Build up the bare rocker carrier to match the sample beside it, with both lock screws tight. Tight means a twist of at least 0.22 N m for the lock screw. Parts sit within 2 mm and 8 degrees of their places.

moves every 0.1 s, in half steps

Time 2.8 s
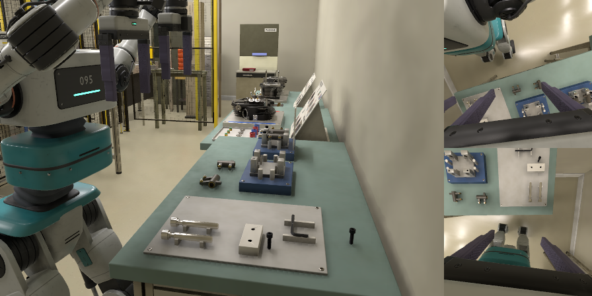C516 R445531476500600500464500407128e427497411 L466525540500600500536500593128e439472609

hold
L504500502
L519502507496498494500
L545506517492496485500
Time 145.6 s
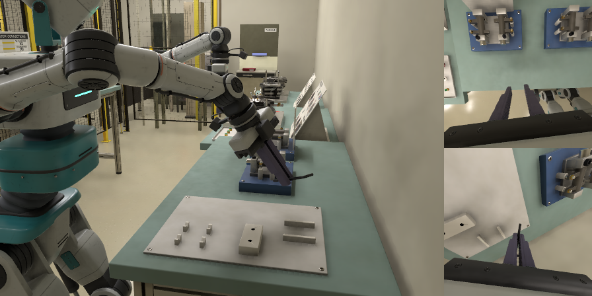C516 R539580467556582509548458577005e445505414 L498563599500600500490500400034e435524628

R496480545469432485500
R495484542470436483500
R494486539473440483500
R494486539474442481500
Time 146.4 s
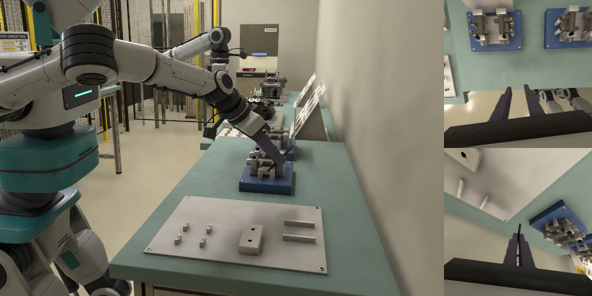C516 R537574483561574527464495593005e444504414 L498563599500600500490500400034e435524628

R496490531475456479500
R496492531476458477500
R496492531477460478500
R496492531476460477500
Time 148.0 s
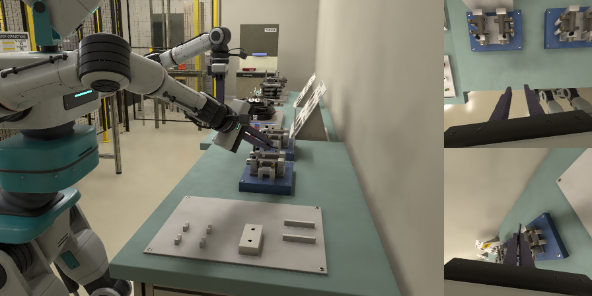C516 R533571514567551554459586471005e449509420 L498563599500600500490500400034e435524628

R499504502499498497500
hold
R500500500
hold
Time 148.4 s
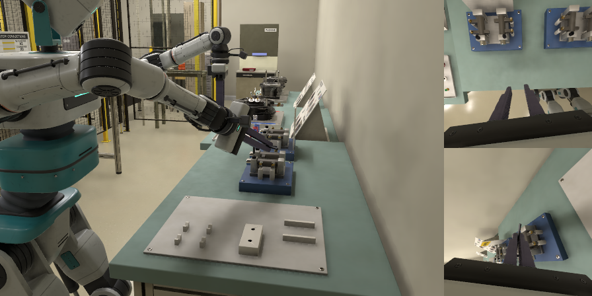C516 R533573514567550555462587468005e449510420 L498563599500600500490500400034e435524628

R503506499
R504508497
R501508498
R501506498
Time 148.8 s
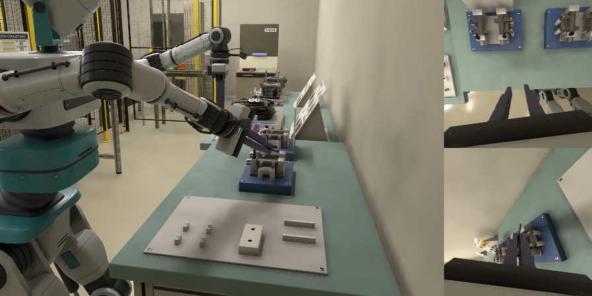C516 R533574514567550555462587468005e449511420 L498563599500600500490500400034e435524628

R498504499
hold
R498504499
hold
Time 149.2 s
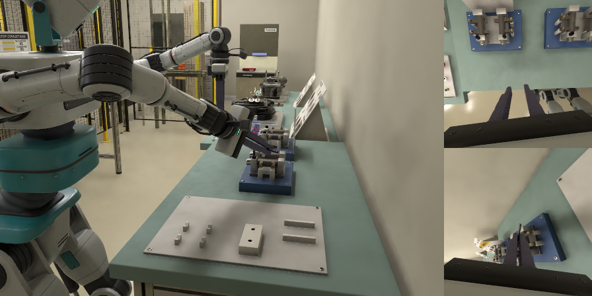C516 R533575514567550555462587468005e449512419 L498563599500600500490500400034e435524628

R500506500499500502500
R502506501
hold
hold
R500500500498500499500
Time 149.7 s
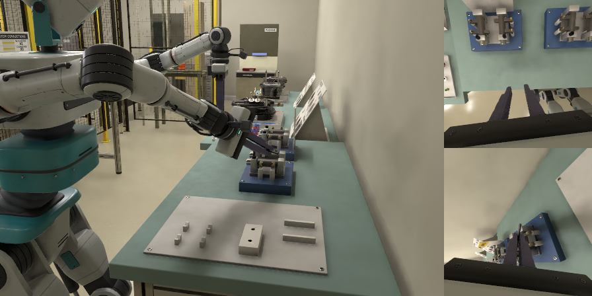C516 R533576514566550555461586468005e449512420 L498563599500600500490500400034e435524628

hold
R499502497500506500500
R495502496500514500500e502514496
R493502492500520500500
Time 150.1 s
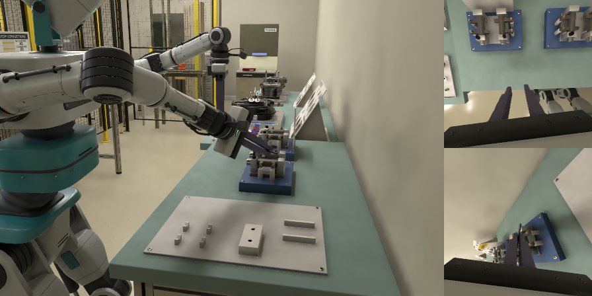C516 R533576513569550552460586470005e450514419 L498563599500600500490500400034e435524628

R489502490500522500500
R487502489500522500500e502502505
R485500490499522502500e504500511
R485502490499522502500e505500513
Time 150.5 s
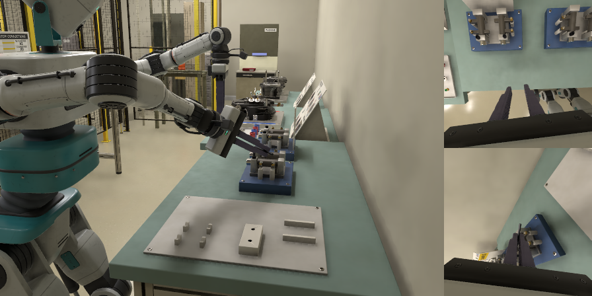C516 R531576512577549540457587476005e451516421 L498564600500600500490500400034e435524628

R484502492501520503500
R484502492501520503500
R484502492499520502500
R483502494500522500500
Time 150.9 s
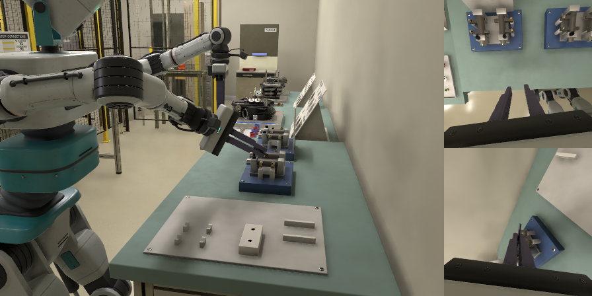C516 R529576511583550525453587485005e452517426 L499564600500600500490500400034e435524628

R483502494501522503500
R485502495501516503500
hold
hold
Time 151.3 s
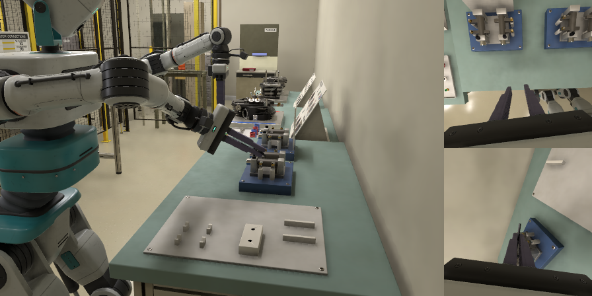C516 R528576510586549516452587490006e453517431 L499564600500600500490500400034e435524628

R496502500501494503500
R504502502501486503500
R505502503501488503500
hold
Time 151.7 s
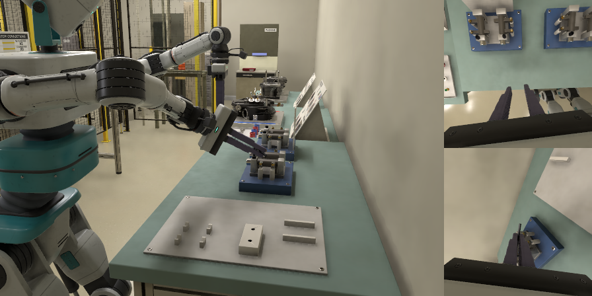C516 R529576510584550522452587488005e453517428 L498563599500600500490500400034e435524628

hold
R500500500
hold
R500496500
R502492501
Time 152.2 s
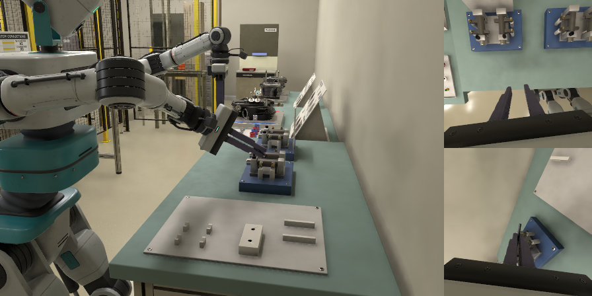C516 R529576510584550522451586487005e453517428 L498563599500600500490500400034e435524628

R502488501
R500488500
R500494500
hold
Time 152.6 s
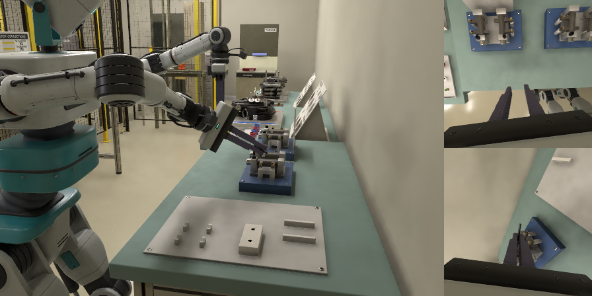C516 R529574511584550522452587487005e452516428 L498563599500600500490500400034e435524628

hold
hold
R499484502
R501468507500496500500
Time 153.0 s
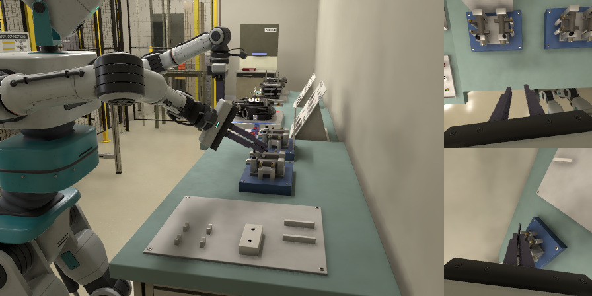C516 R529572511584550522452587487005e452515428 L498563599500600500490500400034e435524628

R507464523499490502500e496472505
R516470541499484502500e498476514
R524482565500472500500e503494521
R529494583501464498500e508508530
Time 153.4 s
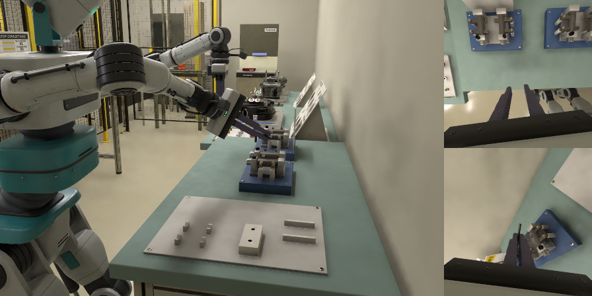C516 R532566520580551532453586480005e452511431 L498563599500600500490500400034e435524628

R525510581501464498500e509516536
R523522569502470496500e509522533
R516528545502480496500
R507530523501488498500
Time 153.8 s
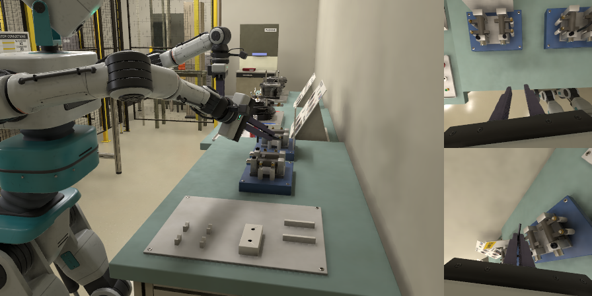C516 R537570535572549549460587471005e454515438 L498563599500600500490500400034e435524628

R502518510
hold
hold
hold
R501506498500502500500
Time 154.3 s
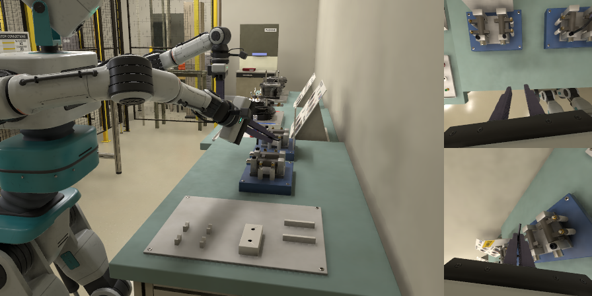C516 R537572536571549551461587471005e454517439 L498563599500600500490500400034e435524628

R503512499501504498500
R502512501
R500508500
R499504497498500499500
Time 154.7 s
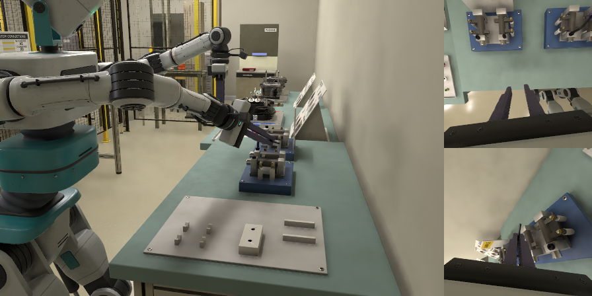C516 R538574536572548550461588471005e455520439 L498563599500600500490500400034e435524628

hold
R498506499
R500506500499500502500
R500510500
